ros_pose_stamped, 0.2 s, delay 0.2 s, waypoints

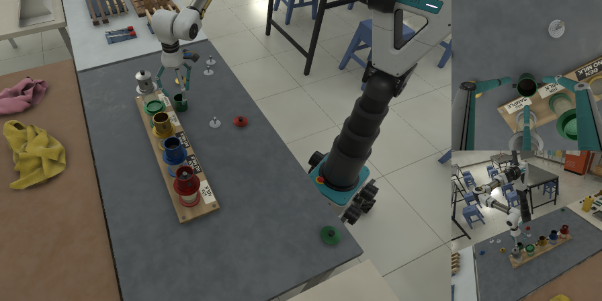R 473 -582 73, 0 0 -100, 99 15 0, 81, tips 0 -46 199, 41 23 199, -41 24 199. Base. Camera 998 184 860, -44 -44 -78, -69 73 -2
pose: {position: {x: 0.4734, y: -0.5819, z: 0.0734}, orientation: {x: 0.650, y: 0.760, z: 0.001, w: 0.000}}
gripper: {position: 0.0806}
thumb: {thumb_x: 0.0000, thumb_y: -0.0461, thumb_z: 0.1991}
index: {index_x: 0.0406, index_y: 0.0234, index_z: 0.1992}
middle: {middle_x: -0.0408, middle_y: 0.0236, middle_z: 0.1993}
base: {forward: 0.0000, left: 0.0000, turn_left: 0.000}

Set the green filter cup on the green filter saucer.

pose: {position: {x: 0.4734, y: -0.5819, z: 0.0434}, orientation: {x: 0.650, y: 0.760, z: 0.002, w: 0.000}}
gripper: {position: 0.0582}
thumb: {thumb_x: 0.0000, thumb_y: -0.0341, thumb_z: 0.1991}
index: {index_x: 0.0302, index_y: 0.0172, index_z: 0.1992}
middle: {middle_x: -0.0303, middle_y: 0.0174, middle_z: 0.1993}
base: {forward: -0.0002, left: -0.0005, turn_left: 0.000}
